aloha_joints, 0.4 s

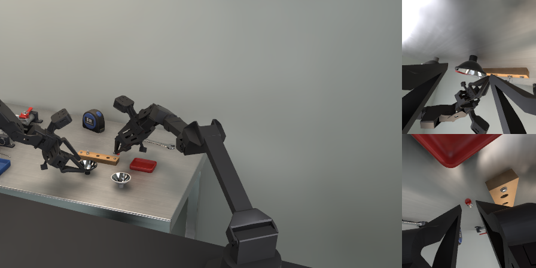R joints 39 66 32 30 53 -48, 546 34 23, 13 62 -77, -97 24 4, 24. L joints 47 24 123 -11 -23 7, 392 88 41, 50 -65 -57, 79 61 0, 66. Camera -973 -594 891, 87 22 -44, 28 -96 8
[0.825, 0.420, 2.150, -0.198, -0.395, 0.128, 1.00, 0.687, 1.158, 0.565, 0.523, 0.922, -0.839, 0.36]

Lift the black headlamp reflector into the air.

[0.823, 0.477, 2.085, -0.221, -0.396, 0.141, 1.00, 0.689, 1.169, 0.566, 0.529, 0.912, -0.846, 0.36]
